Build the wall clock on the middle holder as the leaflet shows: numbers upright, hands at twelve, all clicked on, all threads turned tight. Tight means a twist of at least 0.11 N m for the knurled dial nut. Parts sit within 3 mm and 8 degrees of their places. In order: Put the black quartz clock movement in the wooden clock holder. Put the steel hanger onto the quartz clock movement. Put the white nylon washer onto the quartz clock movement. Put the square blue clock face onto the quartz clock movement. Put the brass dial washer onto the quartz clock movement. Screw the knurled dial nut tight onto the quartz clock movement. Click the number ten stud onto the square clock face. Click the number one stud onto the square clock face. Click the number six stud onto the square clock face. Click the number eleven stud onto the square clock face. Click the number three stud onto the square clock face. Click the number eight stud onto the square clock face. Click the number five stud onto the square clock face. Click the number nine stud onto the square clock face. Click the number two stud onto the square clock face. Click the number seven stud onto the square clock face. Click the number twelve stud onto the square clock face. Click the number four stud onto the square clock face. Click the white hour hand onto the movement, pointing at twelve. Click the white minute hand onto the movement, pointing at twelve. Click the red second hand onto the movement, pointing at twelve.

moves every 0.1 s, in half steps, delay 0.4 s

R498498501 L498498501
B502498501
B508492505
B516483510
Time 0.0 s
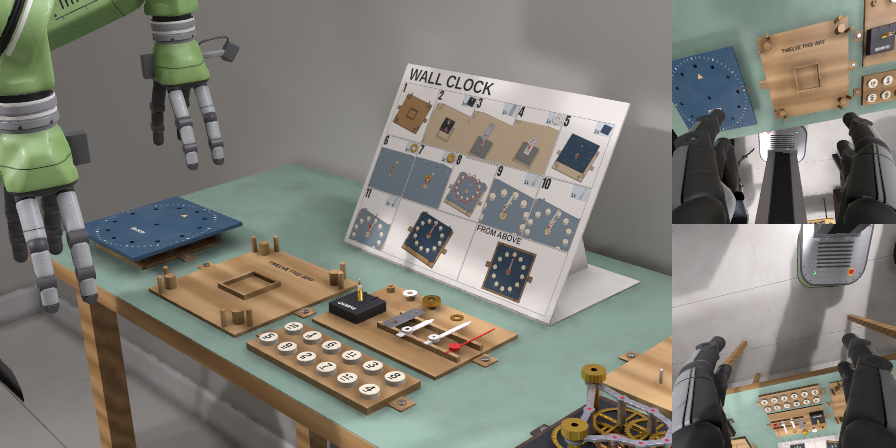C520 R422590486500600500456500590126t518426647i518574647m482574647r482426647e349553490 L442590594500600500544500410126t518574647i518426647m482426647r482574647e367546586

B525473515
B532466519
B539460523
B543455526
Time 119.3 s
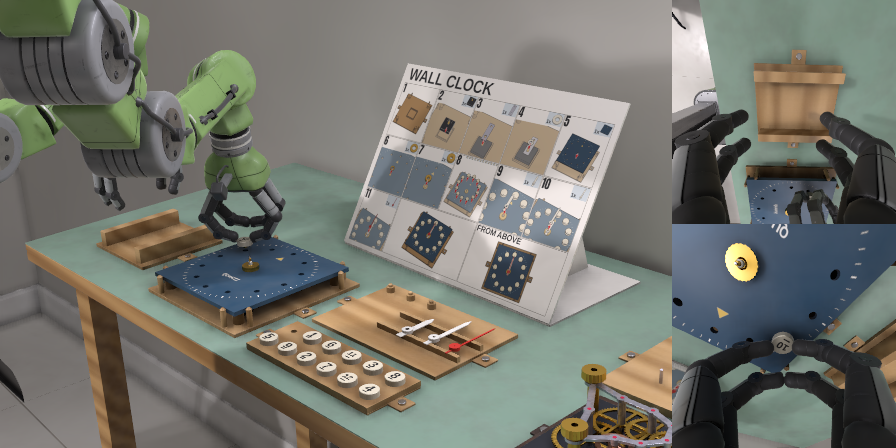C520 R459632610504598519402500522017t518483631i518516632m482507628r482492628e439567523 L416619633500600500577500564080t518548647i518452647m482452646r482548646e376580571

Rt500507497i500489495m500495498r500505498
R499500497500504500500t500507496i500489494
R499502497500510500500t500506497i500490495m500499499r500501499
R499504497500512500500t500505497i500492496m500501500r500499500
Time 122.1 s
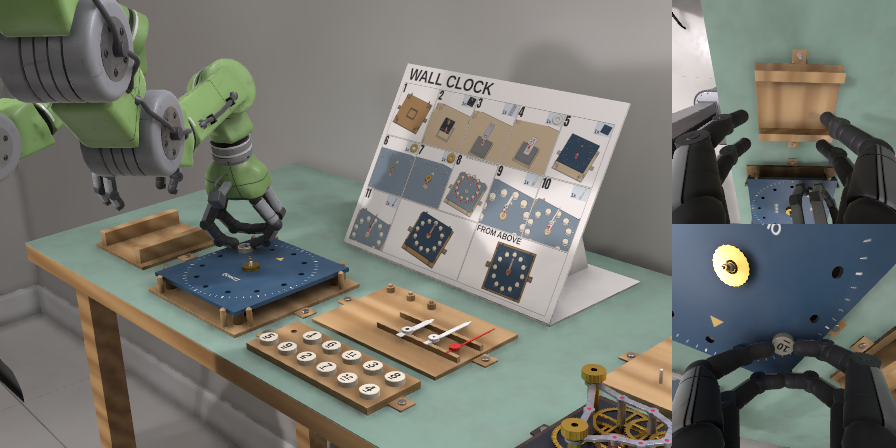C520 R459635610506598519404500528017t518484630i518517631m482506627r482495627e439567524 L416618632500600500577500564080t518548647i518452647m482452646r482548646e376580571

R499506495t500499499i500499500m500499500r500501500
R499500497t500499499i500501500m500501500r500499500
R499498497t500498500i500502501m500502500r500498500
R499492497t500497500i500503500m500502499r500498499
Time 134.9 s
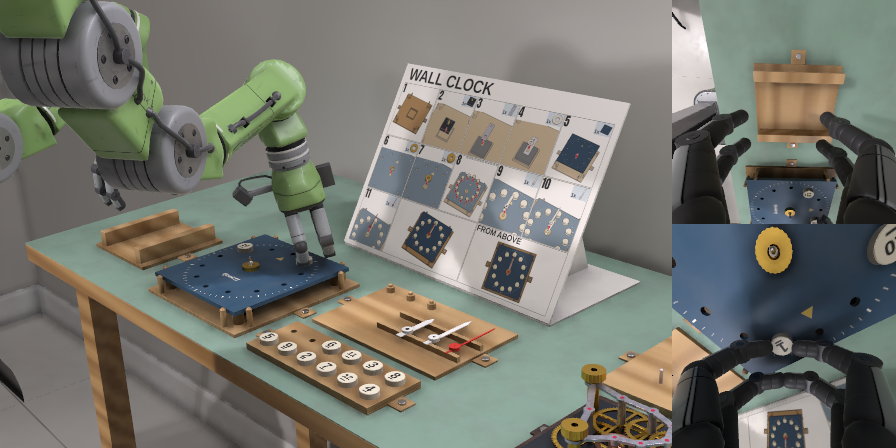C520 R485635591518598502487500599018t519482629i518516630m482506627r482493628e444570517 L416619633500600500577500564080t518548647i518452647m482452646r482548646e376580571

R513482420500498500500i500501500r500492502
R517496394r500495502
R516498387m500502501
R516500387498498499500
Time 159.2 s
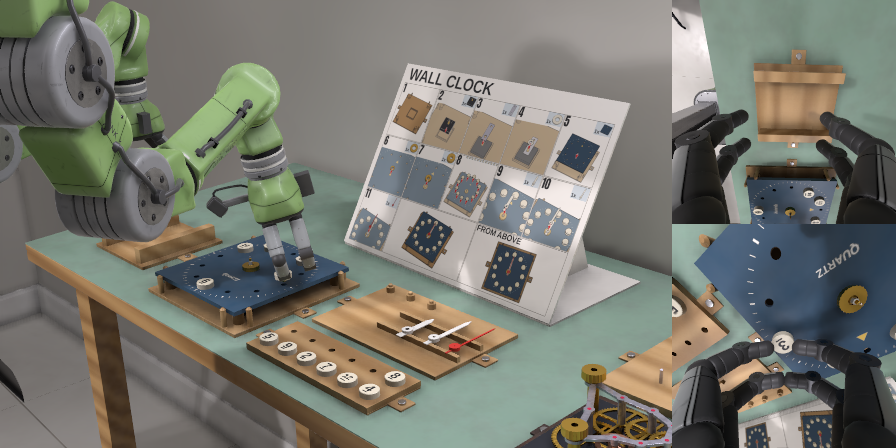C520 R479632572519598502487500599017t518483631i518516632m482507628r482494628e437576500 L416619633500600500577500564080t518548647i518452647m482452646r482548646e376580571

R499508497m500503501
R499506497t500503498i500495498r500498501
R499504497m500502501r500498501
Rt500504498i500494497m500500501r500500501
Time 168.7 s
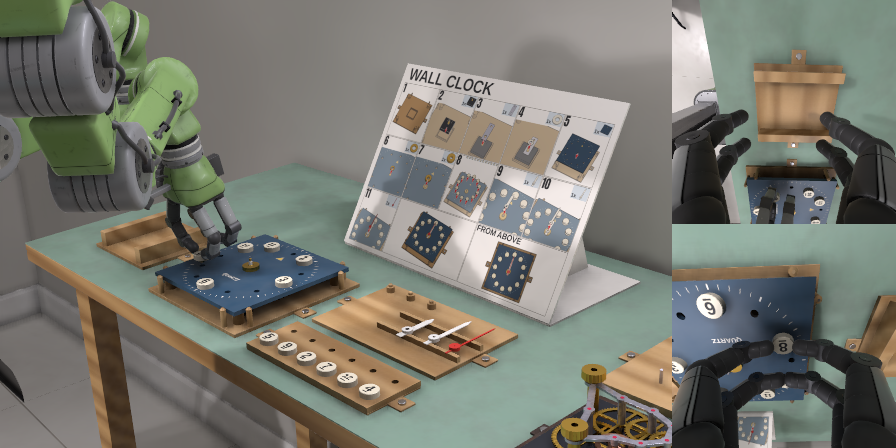C520 R447631596515598512437500577017t519483632i518516632m482508628r482492628e431572511 L416619633500600500577500564080t518548647i518452647m482452646r482548646e376579571

R500504496500512500500t500505498i500493497m500499500r500501500
R500506496t500507496i500490495m500497498r500504498
R499506497500504500500t500508496i500488494m500495497r500506497
R499506497
R499506497t500507496i500489494m500498499r500502499
Rt500506497i500491496m500500501r500499501
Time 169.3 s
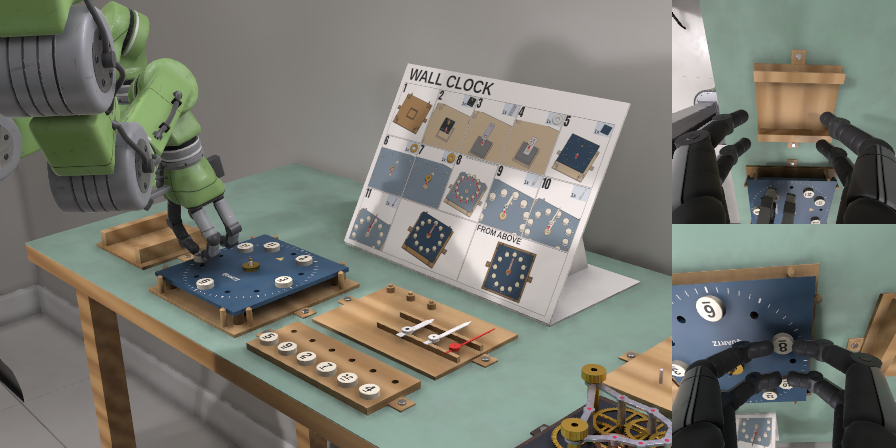C520 R447632596515598511440500580017t519483632i518516632m482510629r482490629e431572512 L416619633500600500577500564080t518548647i518452647m482452646r482548646e376579571

Rt500505497i500492496m500501501r500498501
Ri500493497m500502502r500497502
Rt500504498i500494497m500503501
R499500497t500506497i500491496m500499500r500501500
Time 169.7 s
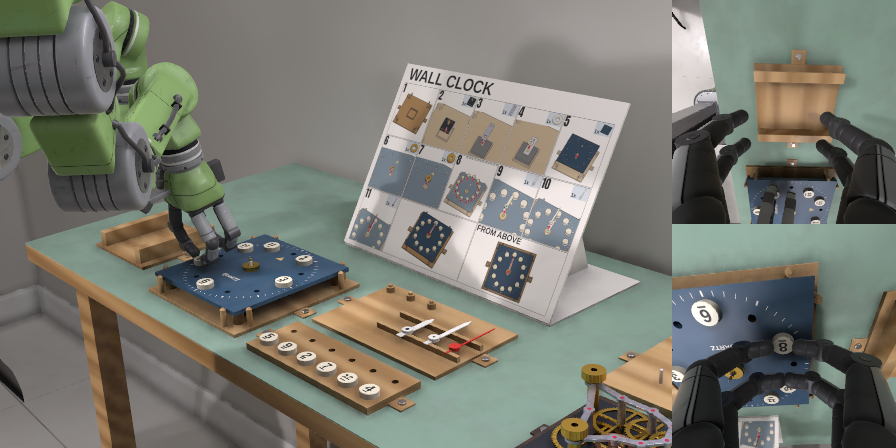C520 R447633596515598511441500581017t519483632i518516632m482507627r482494627e431572512 L416619633500600500577500564080t518548647i518452647m482452646r482548646e376579571

R499508495t500514491i500479486m500487491r500513491
R499518493t500523483i500468474m500475479r500525479
R499526490t499528478i500462464m500472473r500528473
R499532490i500462465
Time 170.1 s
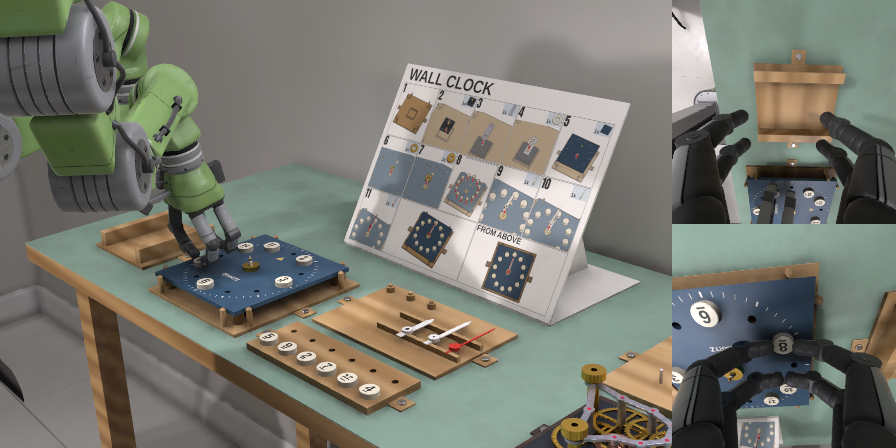C520 R447634596515598511441500581017t519483632i518516632m482509629r482491629e431572512 L416619633500600500577500564080t518548647i518452647m482452646r482548646e376579571

R498532487i500461466m500473475r500527475
Rm500473476
hold
R499532490
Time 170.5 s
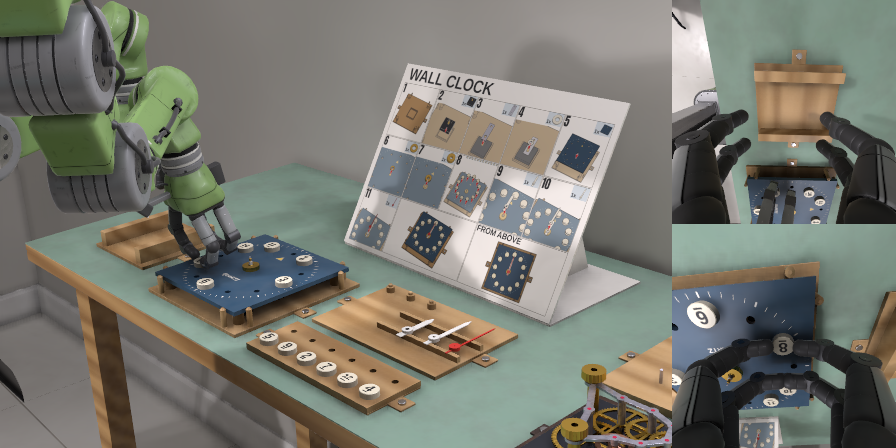C520 R447634596516598512441499581018t520483630i518517630m482505626r482495626e431572512 L416619632500600500577500564080t518548647i518452647m482452646r482548646e376579571

hold
hold
R499520490t499522486i500467477m500478482r500522482
R499512493t499508496i500486494m500491495r500509495
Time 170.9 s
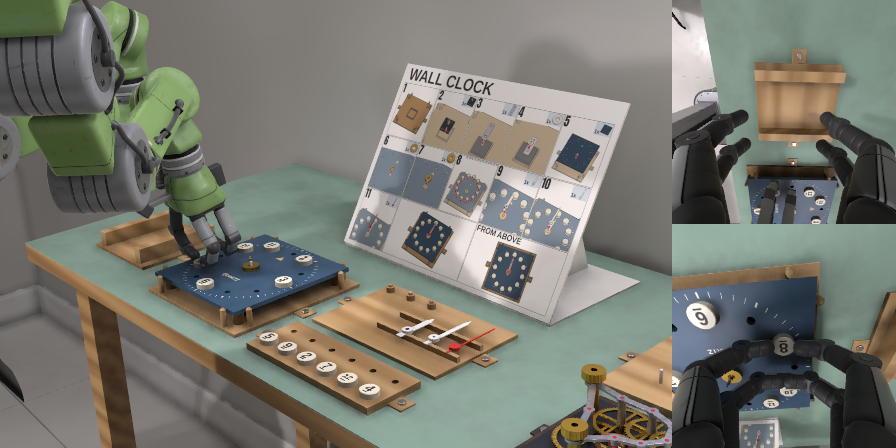C520 R447635596515598512441499581017t520484630i518517630m482505626r482494627e432572512 L416619632500600500577500564080t518548647i518452647m482452646r482548646e376579571

R499504495t500499499i500499500m500499500r500501500
R499498495t500499499i500501500m500501500r500499500
R500496496t500498500i500502501m500502500r500498500
R500492496t500498500i500503501m500502500r500498500
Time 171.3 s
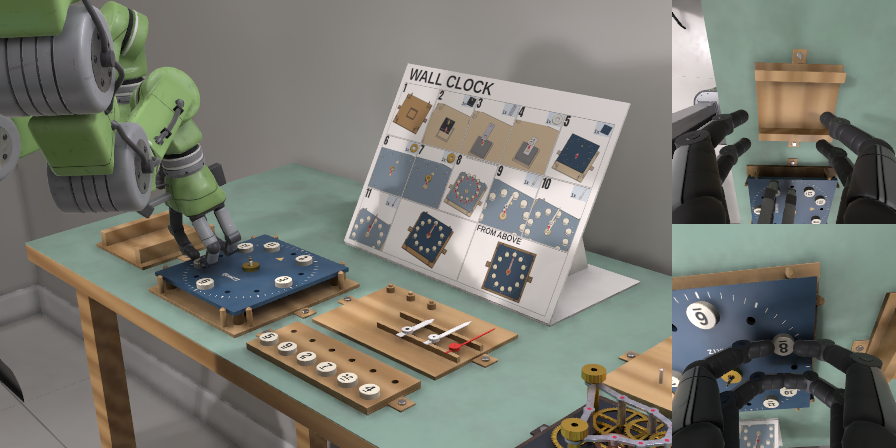C520 R447635596515598512441499581017t520484630i518517631m482505627r482494627e432572512 L416619632500600500577500564080t518548647i518452647m482452646r482548646e376579571

R500474496501502498500t500496500i500507500m500509501r500491501
R502460488500506500500t500496500i500508500m500513502r500487502
R519464458500512500500i500505499m500512502r500488502
R537482422500516500500t499499501i500501500m500508502
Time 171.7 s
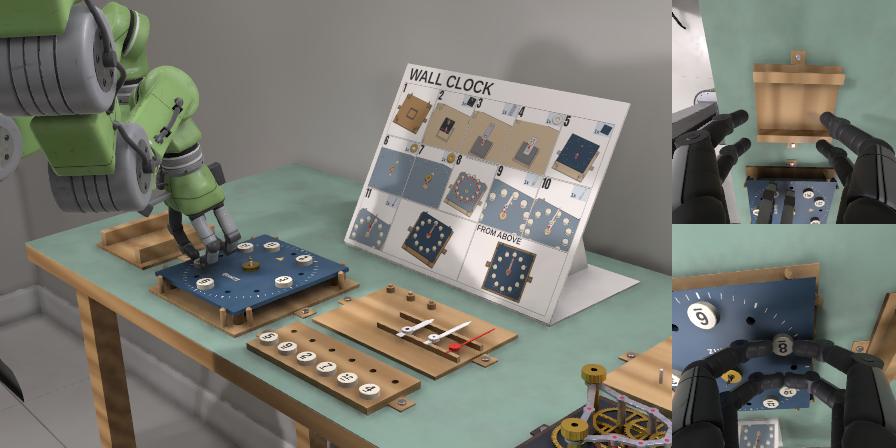C520 R447634596515598511441500581019t520482629i518517631m482507627r482493628e431573512 L416619633500600500577500564080t518548647i518452647m482452646r482548646e376579571

R549496401500520500500i500498500r500496501
R552500396500522500500m500502501
R551500395500522500500
R551500395498522499500
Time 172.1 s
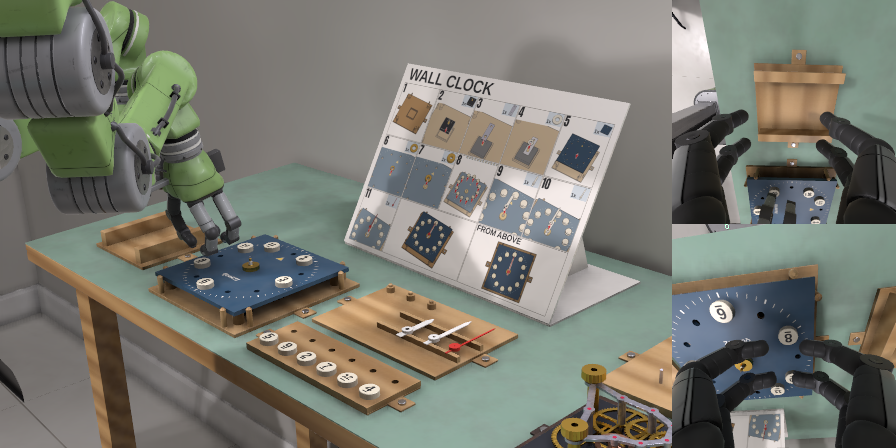C520 R449628590516598510446500584030t519477630i518524631m482519629r482481630e432574505 L416619633500600500577500564080t518548647i518452647m482452646r482548646e376579571

R550500397498524499500
R551502398498524499500
R550506397498522499500
R548510400498520499500
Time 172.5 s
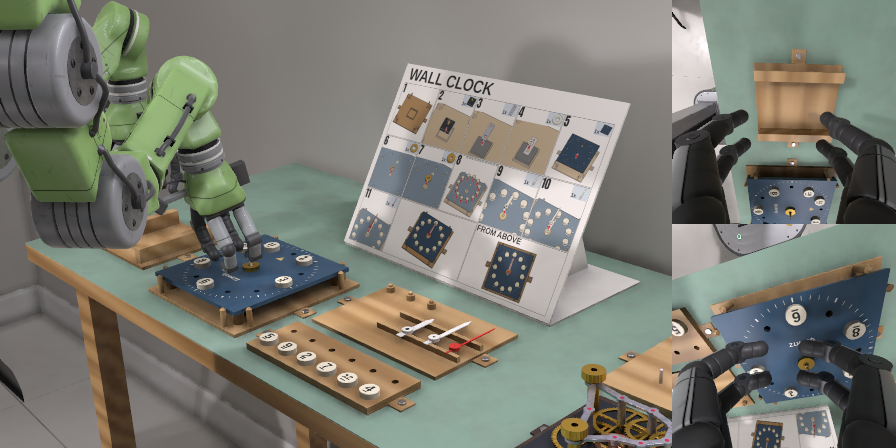C520 R458628572517598509457499590029t518477631i518522631m482521630r482478630e432576492 L416619633500600500577500564080t518548647i518452647m482452646r482548646e376579571

R538528421498520499500
R526544446498520499500
R514548471499516497500
R504538489499510497500
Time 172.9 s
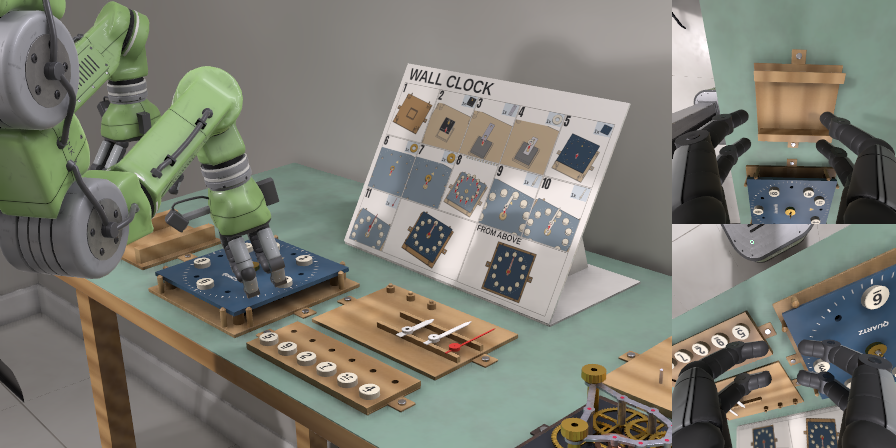C520 R469628552518598506472499596028t518477631i518522631m482521630r482478630e428577477 L416619633500600500577500564080t518548647i518452647m482452646r482548646e376579571

R499526497498506499500
R498516499
R498512499
R498508499
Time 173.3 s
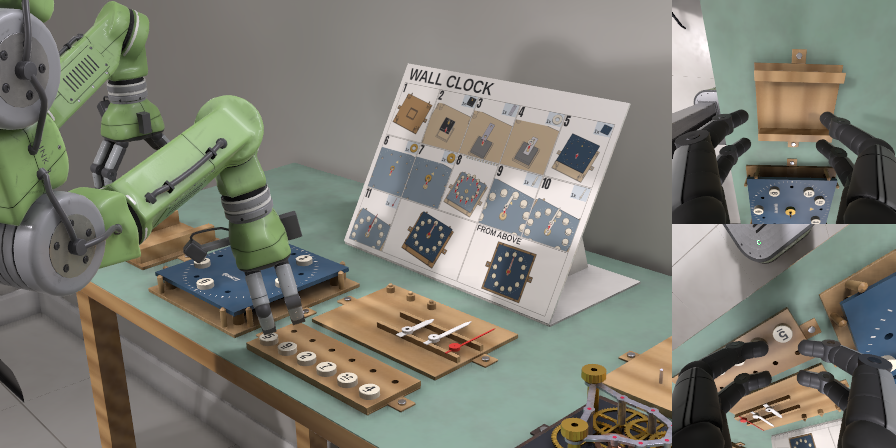C520 R475635540518598503485500599028t518477631i518522631m482521630r482478630e424577472 L416619632500600500577500564080t518548647i518452647m482452646r482548646e376579571

hold
hold
hold
hold
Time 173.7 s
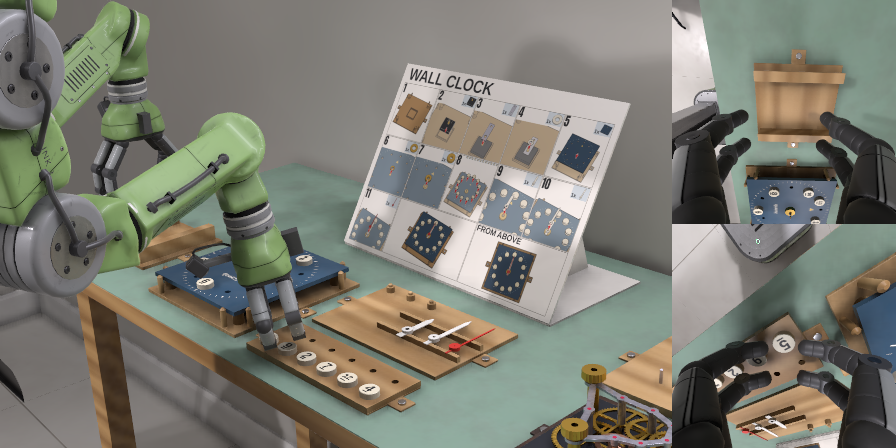C520 R475640540519598502488501599028t518477631i518522631m482521630r482478630e424578472 L416619633500600500577500564080t518548647i518452647m482452646r482548646e376579571

hold
hold
R498500499
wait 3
Rt500506500i500495500m500495500r500505500
hold
Ri500495500
Rt500503500i500495500m500495500r500505500
Rt500498500i500499500m500499500r500501500
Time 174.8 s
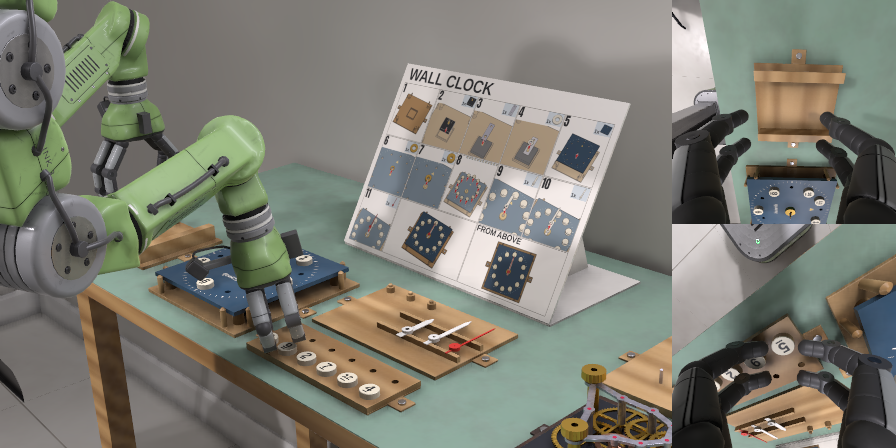C520 R475640540519598502487501599028t518478631i518522631m482521630r482478630e424578472 L416619633500600500577500564080t518548647i518452647m482452646r482548646e376579571

Rt500501498i500494497m500496498r500504498
R500494500t500503498i500493497m500495498r500505498
R500484500
R498468499t500505499m500496499
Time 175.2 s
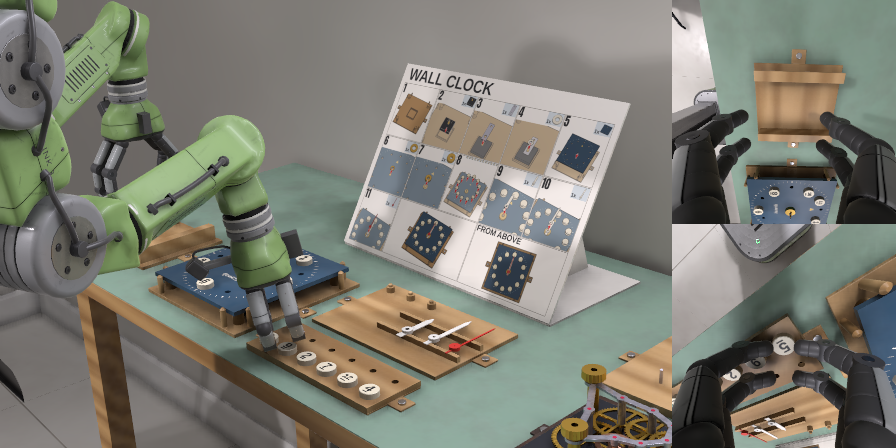C520 R475640540519598502487500599019t518482631i518518631m482515630r482484630e424578472 L416619633500600500577500564080t518548647i518452647m482452646r482548646e376579571

R496448502t500506498i500493497m500496499r500503499
R487446523t500507497i500491496m500496498r500504498
R471458555t500507496i500490495m500496498r500505498
R456478581500500500500t500508496i500488495m500496498r500505498
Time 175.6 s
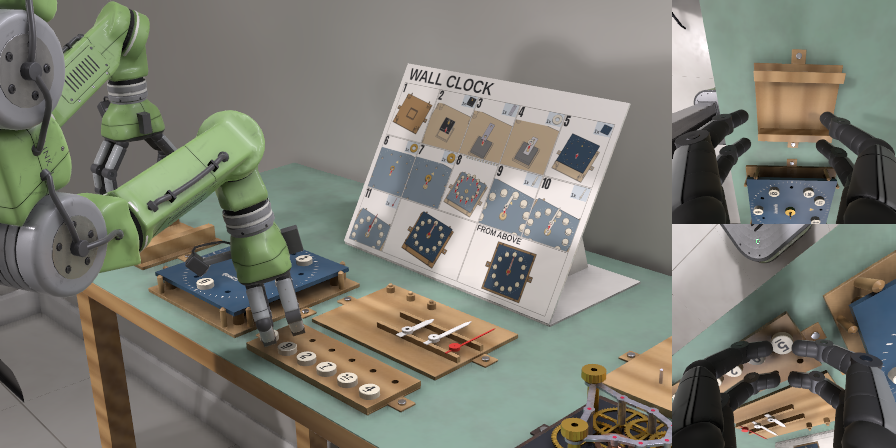C520 R475638540519598502487500599017t518482630i518516631m482511629r482489628e424577472 L416619633500600500577500564080t518548647i518452647m482452646r482548646e376579571

R452490592t500509496m500496499
R454496589i500487494m500496499r500504499
R457498579t500509495i500486492m500496498r500504498
R465502561t500510494i500484491m500495497r500505497
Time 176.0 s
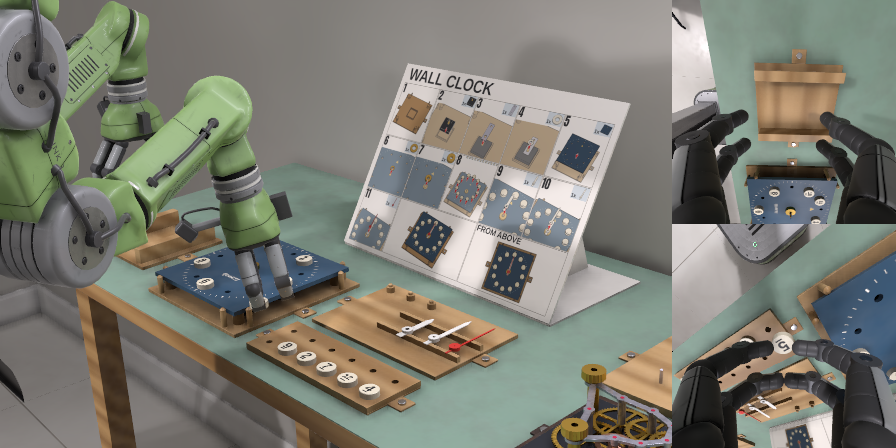C520 R471629547519598502487500599017t518483631i518516631m482507627r482493627e426577475 L416619632500600500577500564080t518548647i518452647m482452646r482548646e376579571

R475506539i500485492m500496498r500504498
R487510518t500507496i500488494m500499500r500501500
R496510507t500506496i500490495m500501500r500499500
R500510500t500505497i500492496m500502501r500498501
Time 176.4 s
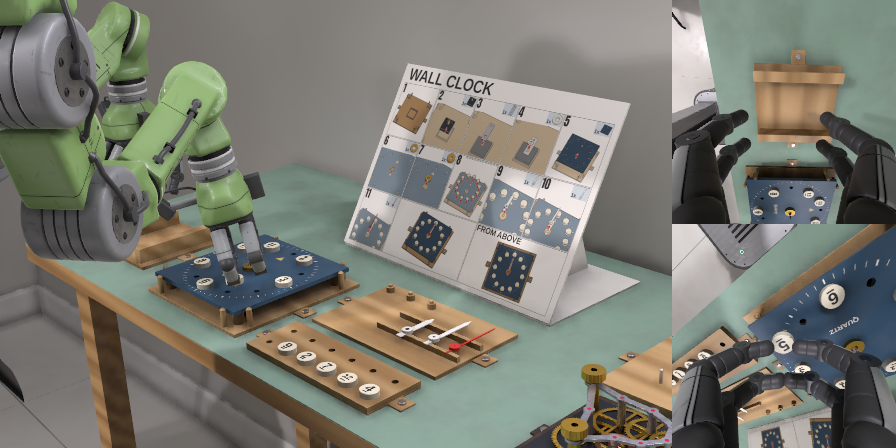C520 R462628565519598502488501599017t518483632i518516632m482506627r482493627e431577488 L416619633500600500577500564080t518548647i518452647m482452646r482548646e376579571

R499508497t500504497i500493496m500503501r500497501
R500504496t500503498i500494497m500503502r500497502
hold
R499500497m500501501r500499501
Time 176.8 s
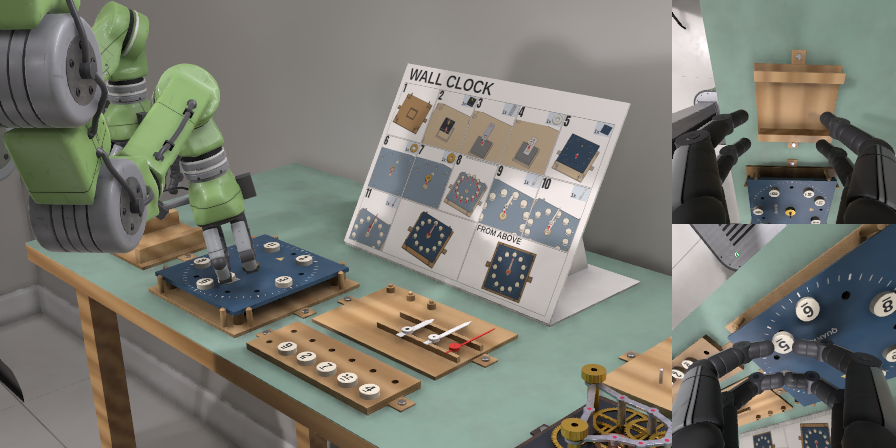C520 R459630569519598502488501599017t519483631i518516632m482507628r482493628e432577493 L416619633500600500577500564080t518548647i518452647m482452646r482548646e376579571

Rt500505497i500493496m500499499r500501499
hold
R499500497t500506497i500491495m500498498r500503498
R499504497502504501500t500507497i500489495m500496498r500504498
R498506496t500508496i500488494m500495498r500505498
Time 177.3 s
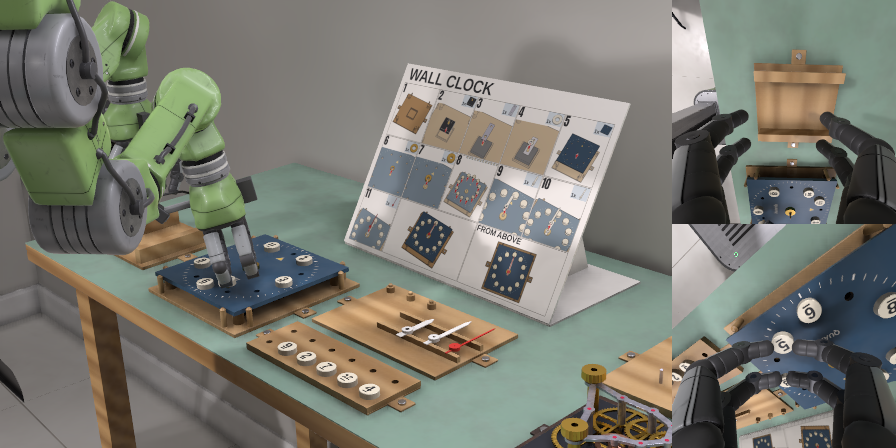C520 R459631569519598502488500599017t519483631i518516632m482510629r482490629e432577492 L416619633500600500577500564080t518548647i518452647m482452646r482548646e376579571

R499506497
R499506497t500507496i500489494m500499499r500501499
R499506497t500505497i500491495m500501500r500499500
R499504497i500492496m500502501r500498501
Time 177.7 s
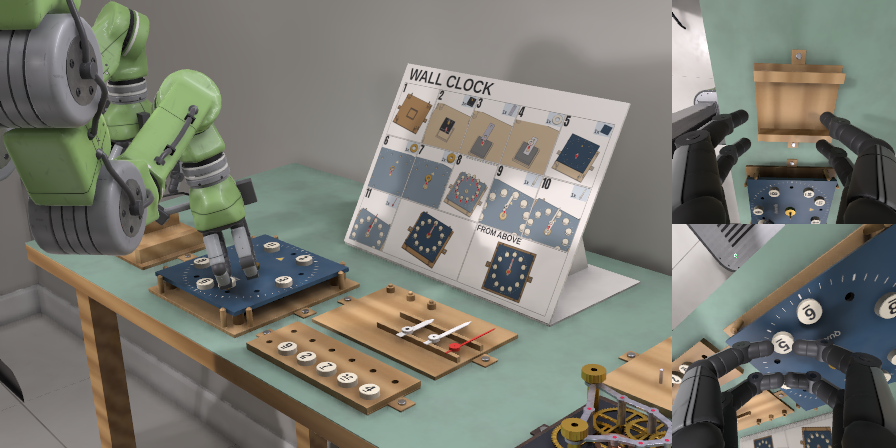C520 R459632569519598502489500599017t519483631i518516632m482507627r482493627e432577492 L416619633500600500577500564080t518548647i518452647m482452646r482548646e376579571

Rt500504498i500493497m500503502r500497502
Ri500494497
hold
hold
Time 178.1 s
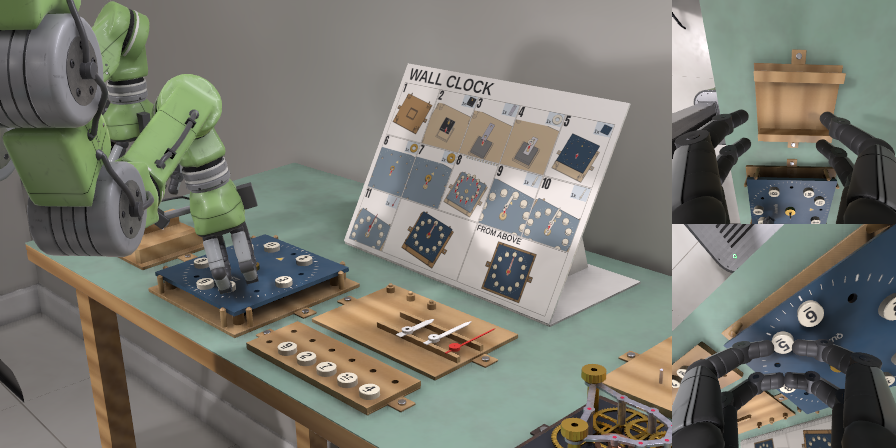C520 R459634569519598502489500599017t519483631i518516632m482507628r482492627e432577492 L416619633500600500577500564080t518548647i518452647m482452646r482548646e376579571

R499510497t500510494i500484491m500491495r500509495
R499520495t500519487i500472480m500479484r500521484
R499526493t500522485i500469476m500477481r500523481
R499532490i500468476m500479483r500521483
R499532490
Rt499523486i500467476m500479483r500521484
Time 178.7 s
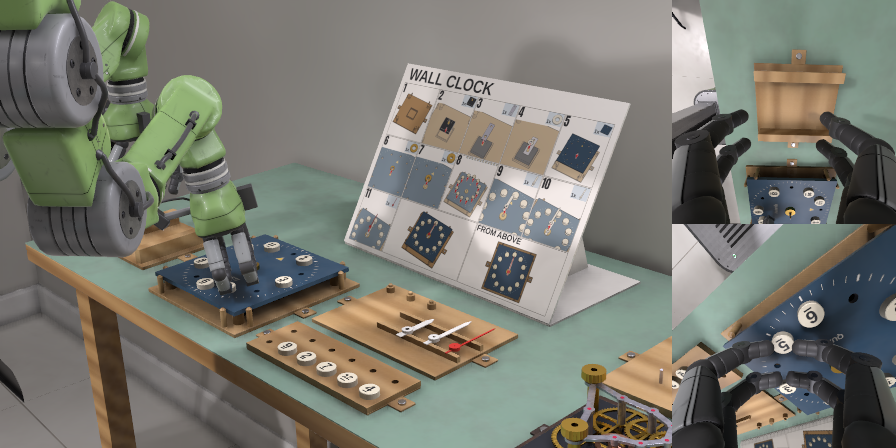C520 R459634569519598502489500599017t519483631i518516631m482508629r482491629e432577492 L416619633500600500577500564080t518548647i518452647m482452646r482548646e376579571

R498530492i500466476m500478482r500521483
hold
R499526490t501519490i500472483m500482486r500518487
R500516491t501508497i500489496m500493496r500507496
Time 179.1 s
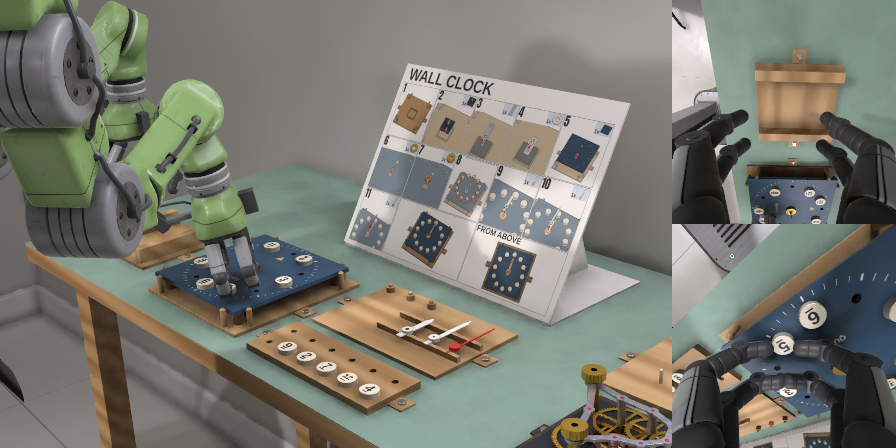C520 R459635569518598504489498599018t519483629i518517630m482505626r482494626e432577492 L416618632500600500577500564080t518548647i518452647m482452646r482548646e376579571

R499508493t501500500i500500501m500500501r500500501
R499500497t500499500i500501501m500501500r500499500
R498494499t500497500i500502501m500502500r500498500
R498492499t500496501i500503501m500502499r500498499
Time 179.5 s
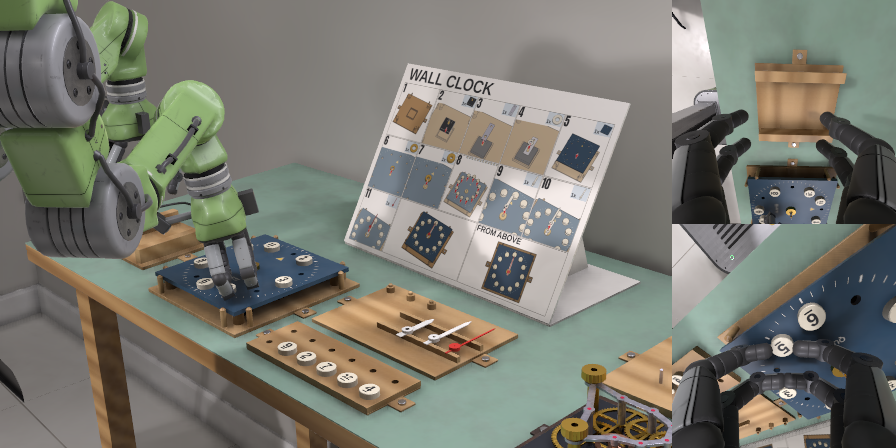C520 R459635569518598504489498599018t517482629i518516629m482505627r482494626e432577492 L416619632500600500577500564080t518548647i518452647m482452646r482548646e376579571

R499490497t500495501i500505500m500506500r500494500
R501474494i500504500m500512502r500488502
R505458487t501499501i500503501m500512503r500488503
R525466457t501501501m500509503r500491503
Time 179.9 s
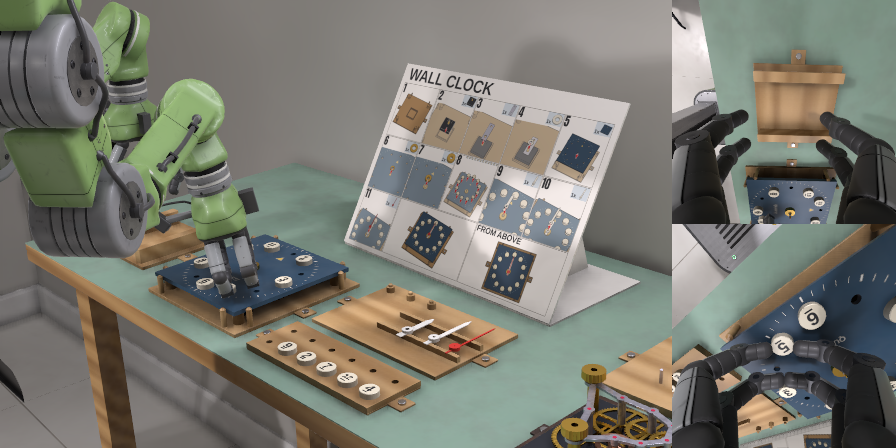C520 R459635569518598502489500599020t518481629i518517630m482507627r482493627e432577492 L416619633500600500577500564080t518548647i518452647m482452646r482548646e376579571

R545484422m500505502r500495502
R555498400
R558500395
R559502396499498497500m500501500
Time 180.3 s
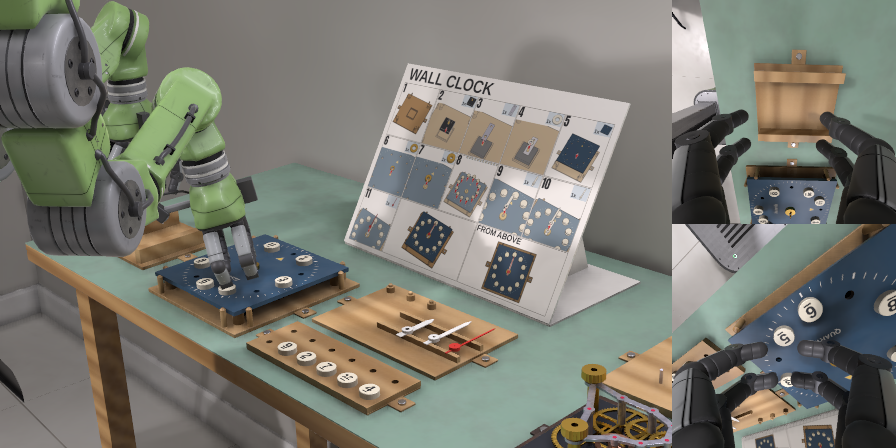C520 R460630568518598503489499599029t518477630i518521630m482516629r482483628e431577491 L416619633500600500577500564080t518548647i518452647m482452646r482548646e376579571

R556506401
R546526420
R532544440498500499500
R518548469
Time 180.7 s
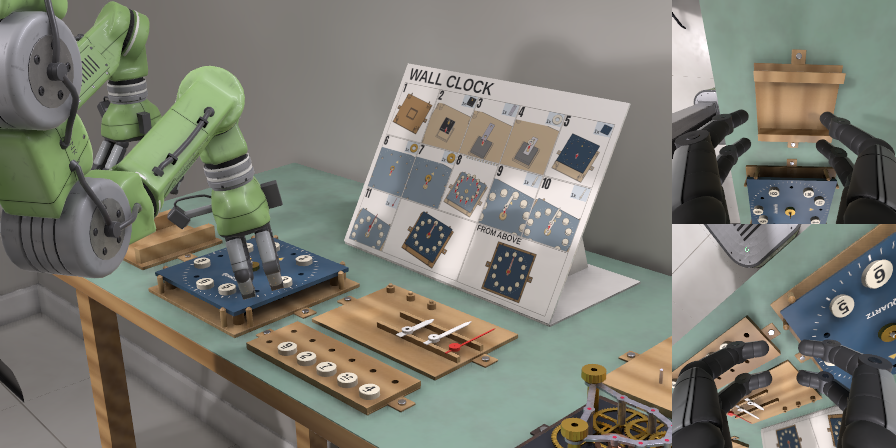C520 R470628550518598503489499599028t519478631i518522631m482521631r482479630e428577478 L416619633500600500577500564080t518548647i518452647m482452646r482548646e376579571

R505540487
R499528497
R498518499
R500510500
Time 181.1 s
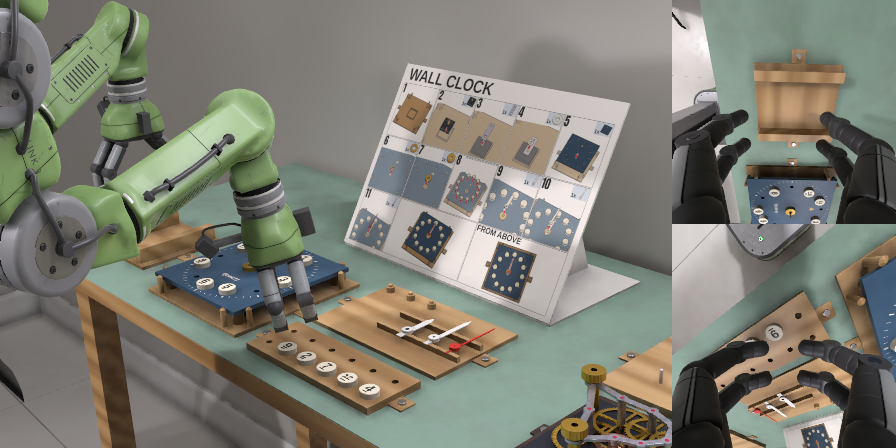C520 R480634533518598503488499599028t519478631i518522631m482522631r482479630e421577470 L416619633500600500577500564080t518548647i518452647m482452646r482548646e376579571

R498508499
hold
hold
hold
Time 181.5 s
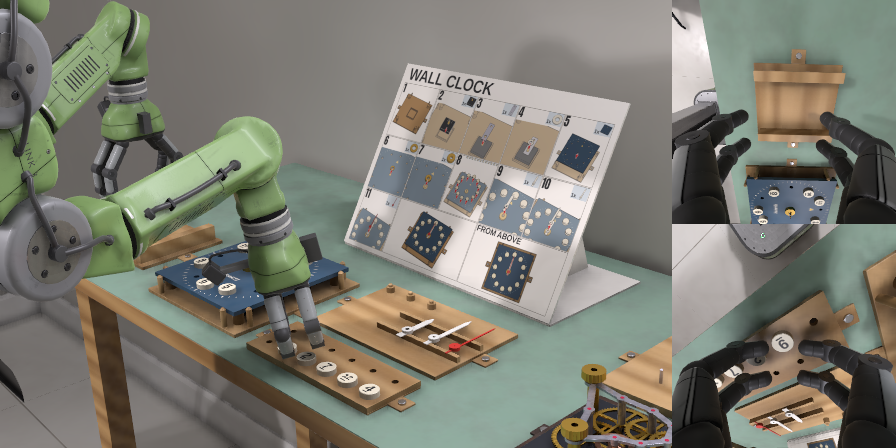C520 R481639533519598503488500599028t519478631i518522631m482522631r482479630e421577470 L416619633500600500577500564080t518548647i518452647m482452646r482548646e376579571

Rt500505500i500495500m500495500r500505500
hold
Rt500505500i500495500m500495500
Rt500498500i500495500m500495500r500505500
Rt500502498i500494497m500495497r500505498
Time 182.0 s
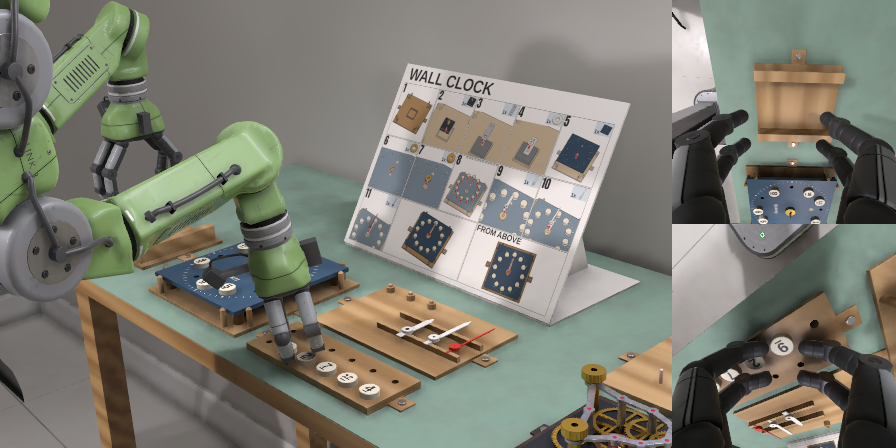C520 R481640533519598503488500599028t519478631i518522631m482522631r482479630e421577470 L416619633500600500577500564080t518548647i518452647m482452646r482548646e376579571

hold
R499494497t500505498i500495497m500496498r500504498
R499482497
R499460502t500505498i500494498m500497499r500503499
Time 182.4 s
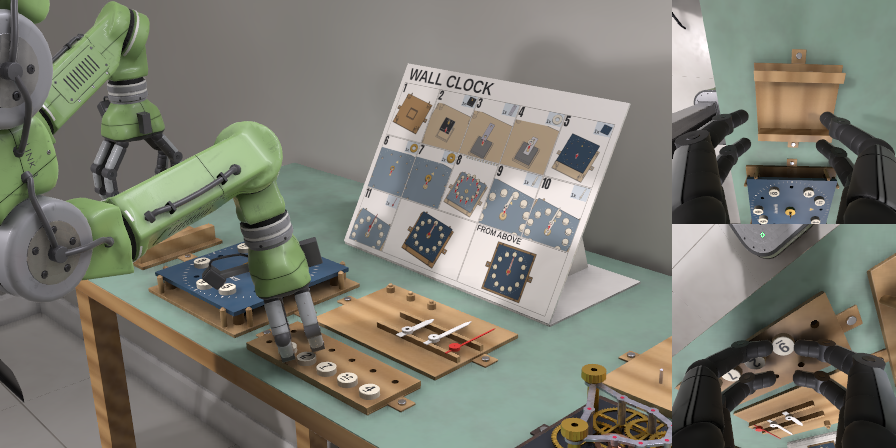C520 R481640532519598503488500599020t519482631i518518631m482516631r482484630e421577470 L416619633500600500577500564080t518548647i518452647m482452646r482548646e376579571

R496436507t500506498i500493498m500496499r500504499
R488434530t500507497i500491497m500495499r500504499
R474454566t500508497i500489496m500495499r500505499
R462476596t500509496i500487494m500495498r500505498
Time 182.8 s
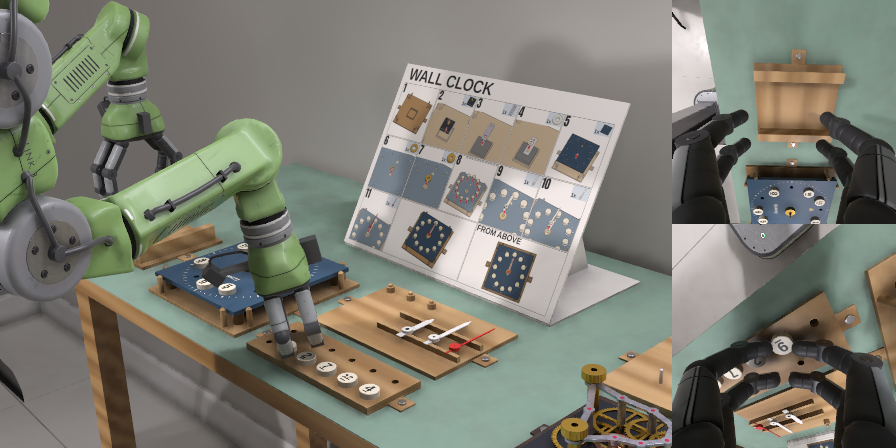C520 R481639532519598503488500599018t519482631i518516630m482512628r482489628e421577470 L416619633500600500577500564080t518548647i518452647m482452646r482548646e376579571

R459490608i500486493m500495498r500505498
R458496610t500510495i500485492r500505498
R456500609i500484491m500495497r500505497
R456498606t500511494m500494497r500506497
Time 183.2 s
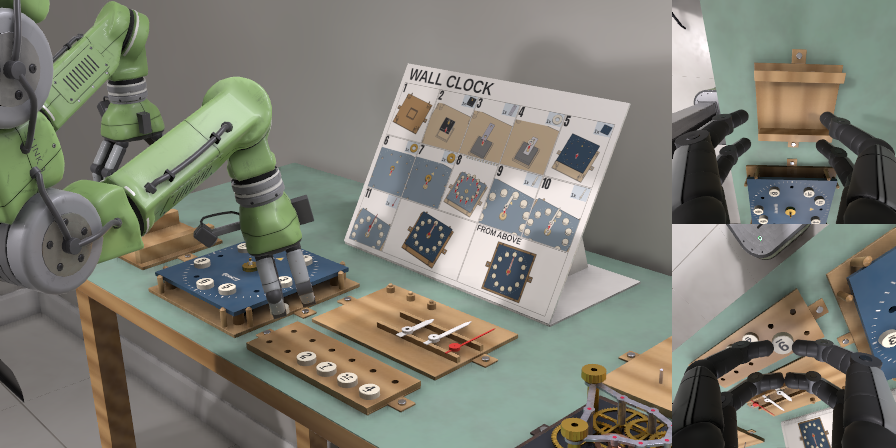C520 R478627539519598503488500599017t519483631i518516631m482507627r482493627e424576473 L416619632500600500577500564080t518548647i518452647m482452646r482548646e376579571

R457498604t500509495i500487493m500497499r500503498
R458498605t499507496i500489495m500499500r500501500
R459500608t499506497i500491496m500501501r500499501
R460500606t500505497i500493496m500502501r500498501
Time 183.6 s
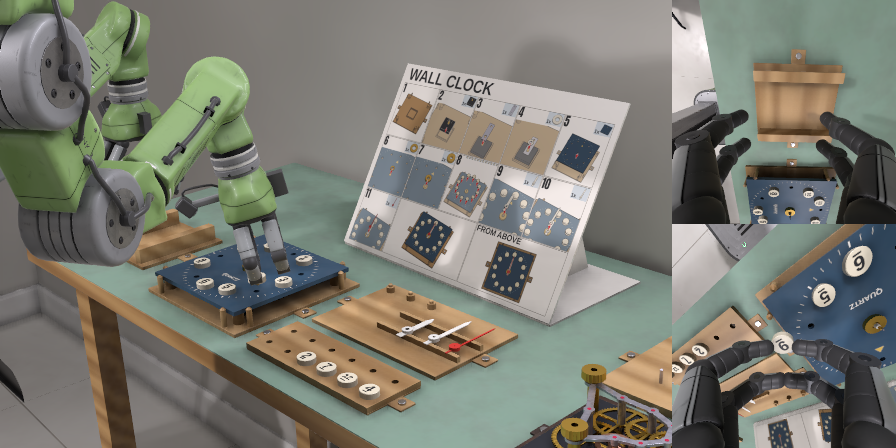C520 R470626562519598502488500599017t519483632i518516632m482506627r482494627e432577488 L416619633500600500577500564080t518548647i518452647m482452646r482548646e376579571

R461500600t500504497i500494497m500503501r500497501
R467504582502500501500t500504498m500503501
R478512554i500495497r500498501
R490518526t500503498i500495498m500502501r500498501
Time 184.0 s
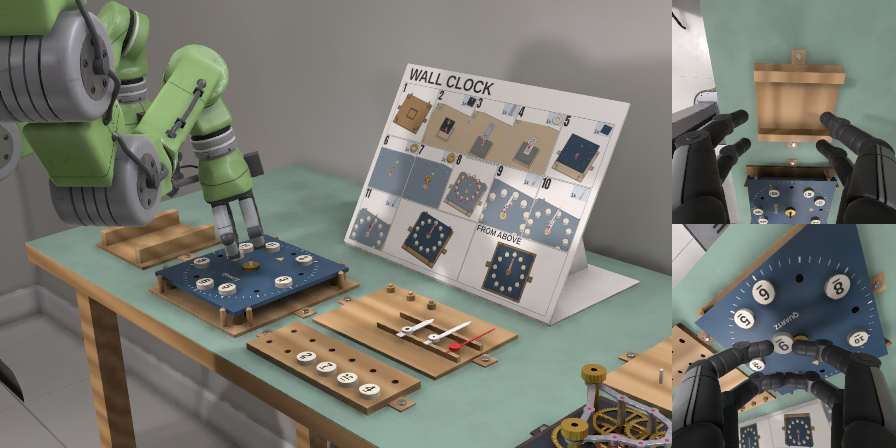C520 R461626584519598502488501599017t518483632i518516632m482507628r482493628e434573507 L416619633500600500577500564080t518548647i518452647m482452646r482548646e376579571

R499520506
R501516498t500504498i500494497m500499500r500501500
R502510497t500506497i500492496m500497499r500503499
R499506497t500507497i500489495m500495498r500505498
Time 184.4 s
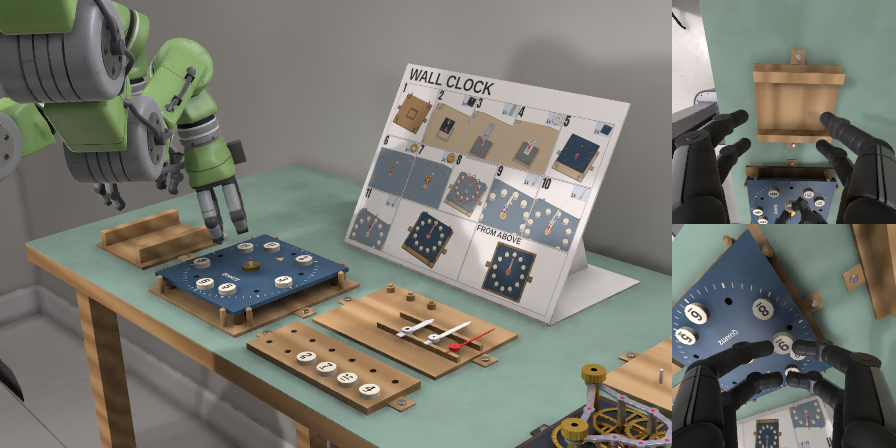C520 R454628601519598501489501599017t518483632i518516632m482510629r482491629e434567523 L416619633500600500577500564080t518548647i518452647m482452646r482548646e376579571

hold
Rt500506497i500491495m500499499r500501499
Rt500505497i500492496m500501500r500499500
Rt500504498i500493497m500502501r500498501
